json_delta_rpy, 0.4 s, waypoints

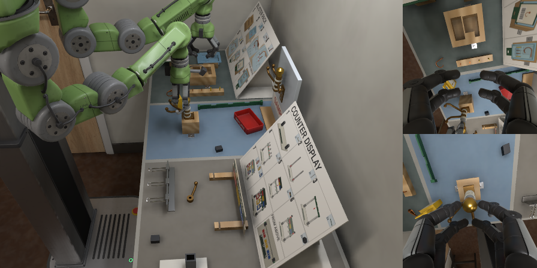R 398 154 147, 0 0 -100, -9 -100 0, 31, tips 19 -23 146, 18 24 146, -18 11 142, -18 -11 142. L 485 386 190, 0 0 -100, 98 -20 0, 31, tips 18 24 130, 18 -24 131, -18 -24 131, -18 24 131. Base. Camera 423 -817 887, 3 72 -69, 100 -5 0

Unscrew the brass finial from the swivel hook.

{"right": {"position": {"x": 9.0, "y": 13.9, "z": 0.7}, "rotation": {"roll": 0.1, "pitch": 0.0, "yaw": -54.5}, "grip": 0.25, "thumb": {"thumb_x": 0.0, "thumb_y": -1.0, "thumb_z": 0.0}, "index": {"index_x": 0.0, "index_y": 0.4, "index_z": 0.0}, "middle": {"middle_x": 0.0, "middle_y": 12.2, "middle_z": 4.0}, "ring": {"ring_x": 0.0, "ring_y": -12.0, "ring_z": 4.0}}, "left": {"position": {"x": -0.3, "y": -0.1, "z": -0.2}, "thumb": {"thumb_x": 0.0, "thumb_y": -0.5, "thumb_z": -0.6}, "index": {"index_x": 0.0, "index_y": -0.3, "index_z": 0.1}, "middle": {"middle_x": 0.0, "middle_y": -0.3, "middle_z": 0.1}, "ring": {"ring_x": 0.0, "ring_y": 0.3, "ring_z": 0.1}}, "base": {"forward": -0.3, "left": -0.1, "turn_left": 0.0}}
